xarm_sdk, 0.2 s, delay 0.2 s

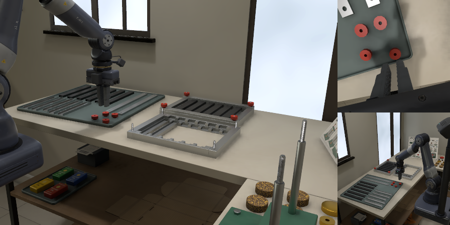R 440 -102 84, -1 -1 -100, 5 -100 1, 13. Base. Camera -505 -889 445, 83 46 -31, 49 -87 1
arm.set_servo_cartesian([439.7, -102.2, 84.1, 179.5, 0.6, 2.9])
arm.set_gripper_position(101)
base.move(0.0, 0.0, 0.0)

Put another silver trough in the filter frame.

arm.set_servo_cartesian([440.3, 2.4, 84.3, 179.8, 0.4, 3.6])
